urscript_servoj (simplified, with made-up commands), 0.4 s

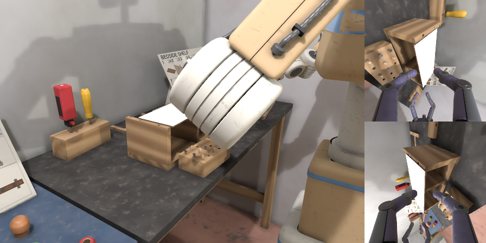R joints 32 43 -89 115 27 -40 -121, 408 -111 162, 74 45 -50, -55 0 -83, 33, tips 0 -25 146, 0 24 147. L joints 30 44 -82 121 23 -45 -122, 406 109 191, 74 -46 -50, 56 0 83, 34, tips 0 26 146, 0 -25 147. Torso joints 613. Base. Camera 14 732 430, 52 -78 -36, -83 -56 0
right: servoj([0.5551, 0.7466, -1.5490, 2.0123, 0.4797, -0.6952, -2.1104])
right: rq_move(188)
right: set_thumb([0.000, -0.025, 0.146])
right: set_index([0.000, 0.024, 0.147])
left: servoj([0.5228, 0.7686, -1.4351, 2.1192, 0.3944, -0.7774, -2.1207])
left: rq_move(185)
left: set_thumb([0.000, 0.026, 0.146])
left: set_index([0.000, -0.025, 0.147])
set_torso([0.613])
set_base([0.000, 0.000, 0.0000])

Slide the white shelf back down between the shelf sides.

right: servoj([0.4835, 0.7477, -1.4330, 2.0410, 0.4192, -0.7070, -2.1453])
right: rq_move(187)
right: set_index([0.000, 0.025, 0.147])
left: servoj([0.4564, 0.7620, -1.3270, 2.1456, 0.3333, -0.7957, -2.1446])
left: set_index([0.000, -0.026, 0.146])
set_torso([0.598])
set_base([0.000, 0.000, -0.0005])
